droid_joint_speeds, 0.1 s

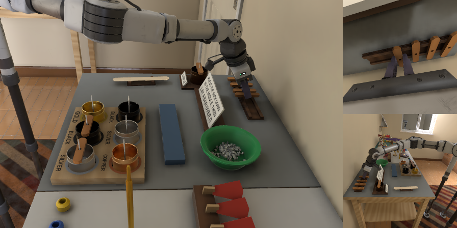R joints 39 87 -101 71 -104 58 37, 953 -38 36, 42 0 -91, -2 100 -1, 17. Torso joints 652. Base. Camera 647 -869 529, 6 82 -57, 100 -5 5

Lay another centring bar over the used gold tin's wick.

[0.56, 0.21, 0.18, 0.73, 0.31, 0.08, -0.61, 1.00, 0.000, 0.000, 0.000, 0.00]
